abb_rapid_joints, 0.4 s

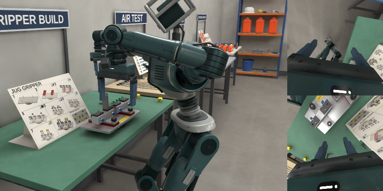R joints 92 79 -71 120 -74 106 -63, 342 -334 265, -2 8 -100, 95 30 0, 52. L joints 144 72 -123 106 -70 104 -103, 381 383 316, 0 0 -100, 71 -71 0, 110. Torso joints 389. Base. Camera 532 1264 578, -25 -93 -27, -96 26 0
T_ROB_R: MoveAbsJ [92.4,79.1,-70.7,120.1,-73.7,106.2,-63.3], vmax, fine, tool0;
T_ROB_R: g_MoveTo 51.6;
T_ROB_L: MoveAbsJ [143.5,72.4,-123.1,106.1,-70.5,103.5,-103.4], vmax, fine, tool0;
T_ROB_L: g_MoveTo 110.0;
Set_torso [389.3];
Set_base [0.0,0.0,0.0];

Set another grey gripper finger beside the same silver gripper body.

T_ROB_R: MoveAbsJ [89.4,79.9,-71.5,105.0,-78.7,104.4,-63.0], vmax, fine, tool0;
T_ROB_L: MoveAbsJ [143.5,72.3,-123.1,106.1,-70.5,103.5,-103.4], vmax, fine, tool0;
